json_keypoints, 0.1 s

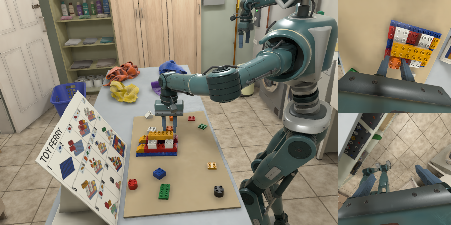R 346 -333 249, 0 0 -100, 0 -100 0, 110. L 403 406 72, 2 3 -100, 88 48 3, 31. Base. Camera -108 1189 644, 48 -74 -47, -85 -52 -5
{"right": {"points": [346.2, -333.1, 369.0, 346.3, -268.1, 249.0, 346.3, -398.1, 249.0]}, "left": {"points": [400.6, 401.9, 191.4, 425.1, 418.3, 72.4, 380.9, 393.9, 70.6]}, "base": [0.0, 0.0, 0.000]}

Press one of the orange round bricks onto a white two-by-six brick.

{"right": {"points": [346.2, -333.0, 369.0, 346.3, -268.0, 249.0, 346.3, -398.0, 249.0]}, "left": {"points": [401.8, 408.1, 189.5, 421.1, 419.8, 70.0, 386.5, 400.7, 69.1]}, "base": [-0.1, 0.1, 0.000]}
